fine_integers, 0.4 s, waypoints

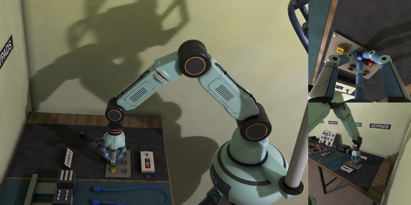R 462 -194 870, 0 0 -100, -33 -94 0, 18, tips 0 -16 147, 15 9 147, -15 9 147. Base. Camera 841 827 1883, -39 -74 -55, -91 40 11
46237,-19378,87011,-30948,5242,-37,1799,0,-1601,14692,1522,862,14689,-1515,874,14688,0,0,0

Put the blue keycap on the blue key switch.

46238,-19377,87490,-30940,5282,-87,315,0,-1483,14609,1235,666,14532,-1220,681,14532,-67,6,1
